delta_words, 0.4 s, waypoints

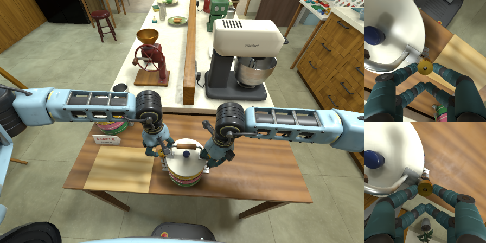R 114 517 227, 0 100 0, 87 0 49, 19, tips 18 -18 130, 19 18 131, -19 6 127, -19 -6 127. L -85 517 270, 0 100 0, -87 0 -49, 20, tips 19 18 131, 19 -18 131, -19 -6 127, -19 6 127. Base. Head 4 53. Camera 683, 0 80 60, 100 0 0

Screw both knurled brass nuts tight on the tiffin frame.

R right 3 up 1 away 2 ccw 11 open 8t500495500i500505500m500505500r500495500 L left 3 near 2 ccw 11 open 8t500505500i500495500m500496500r500504500 B500500500 E500500
